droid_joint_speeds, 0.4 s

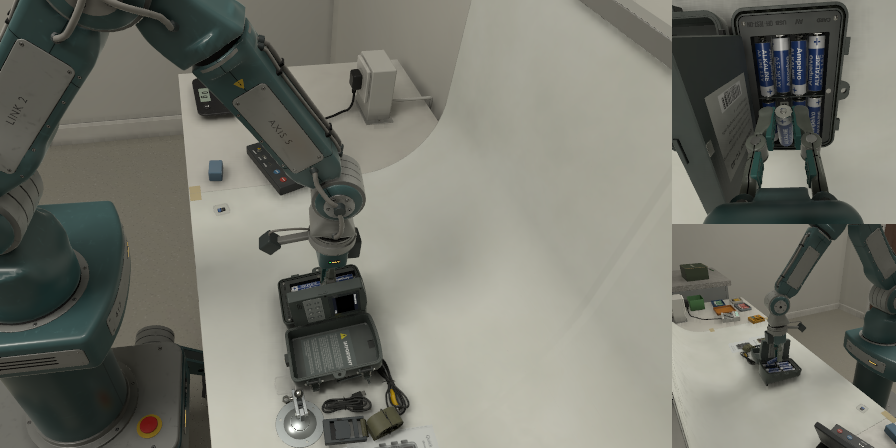R joints 5 30 115 0 35 -6, 465 -42 78, -1 0 -100, -2 100 0, 13. Base. Camera 348 -557 742, 16 69 -71, 98 -17 6

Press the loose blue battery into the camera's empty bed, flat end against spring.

[0.00, 0.11, -0.04, 0.00, -0.07, 0.00, 0.89, 0.000, 0.000, 0.000]
